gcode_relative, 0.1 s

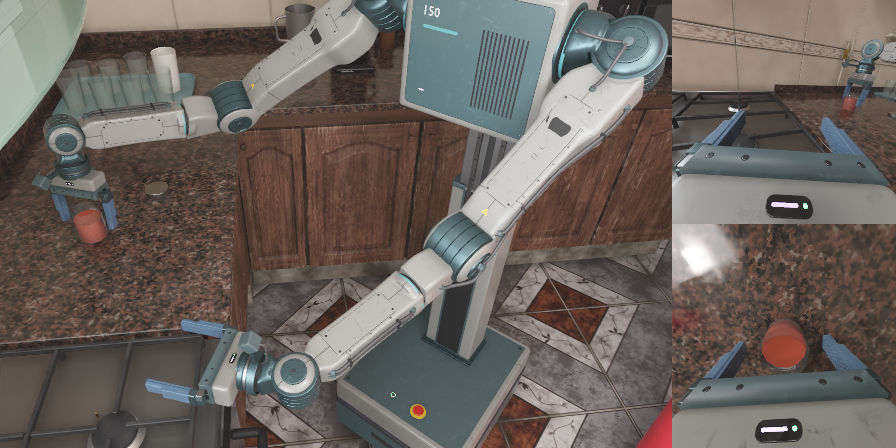R 640 -635 50, 8 4 -100, 42 -91 0, 110. L 777 -145 106, 42 -91 0, -91 -42 0, 110. Camera 1026 385 820, -60 -47 -64, -62 78 1

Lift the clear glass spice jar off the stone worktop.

G4 P0
